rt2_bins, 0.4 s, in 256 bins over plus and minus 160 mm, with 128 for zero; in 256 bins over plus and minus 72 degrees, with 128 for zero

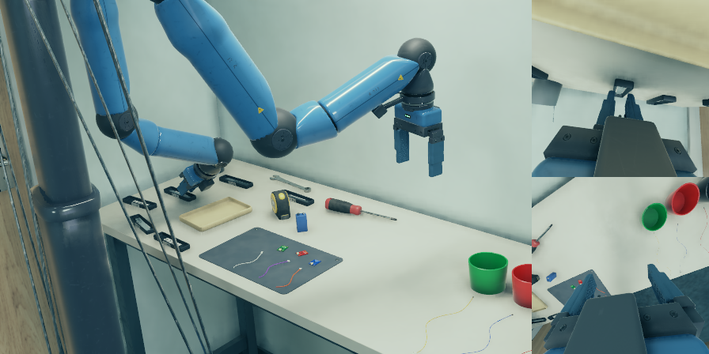R 541 -310 1061, 0 0 -100, 0 -100 0, 94. L 305 428 833, -19 75 -64, -97 -25 0, 21. Base. Camera -414 -1485 1654, 42 83 -37, 87 -48 -9

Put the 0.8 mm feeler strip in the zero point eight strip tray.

0 128 128 128 128 128 128 0 131 122 149 130 123 137 198 128 128 128
